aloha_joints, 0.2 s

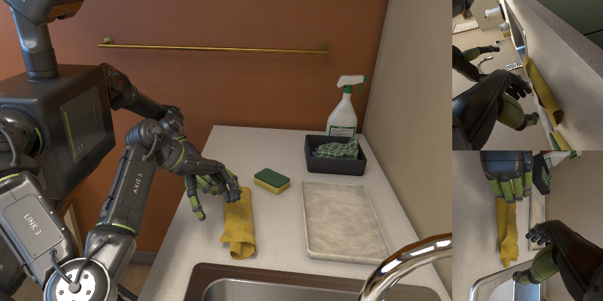R joints 56 33 -55 134 35 -96 10, 432 -88 1021, 43 -30 -85, 58 82 0, 73, tips 15 3 124, 21 90 126, 4 91 125, -13 91 122, -28 91 109. L joints 30 47 -59 142 5 -57 -22, 414 74 976, 88 7 -47, -8 100 0, 41, tips 15 -19 124, 21 -75 125, 4 -75 126, -12 -76 121, -28 -78 109. Torso joints 441. Base. Camera 538 -699 1483, -12 88 -46, 99 14 0
[0.532, 0.813, -1.024, 2.475, 0.079, -0.999, -0.387, 0.43, 0.015, -0.019, 0.124, 0.021, -0.075, 0.125, 0.004, -0.075, 0.126, -0.012, -0.076, 0.121, -0.028, -0.078, 0.109, 0.982, 0.578, -0.955, 2.342, 0.612, -1.680, 0.166, 0.76, 0.015, 0.003, 0.124, 0.021, 0.090, 0.126, 0.004, 0.091, 0.125, -0.013, 0.091, 0.122, -0.028, 0.091, 0.109, 0.441, 0.000, 0.000, 0.000]

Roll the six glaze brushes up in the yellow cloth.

[0.581, 0.842, -0.981, 2.502, 0.216, -1.060, -0.350, 0.43, 0.015, -0.019, 0.124, 0.021, -0.075, 0.125, 0.004, -0.075, 0.126, -0.012, -0.075, 0.121, -0.028, -0.078, 0.109, 0.986, 0.535, -0.935, 2.290, 0.628, -1.713, 0.226, 0.95, 0.015, -0.007, 0.124, 0.021, 0.101, 0.126, 0.004, 0.101, 0.125, -0.013, 0.101, 0.122, -0.028, 0.098, 0.106, 0.441, 0.000, 0.000, 0.000]
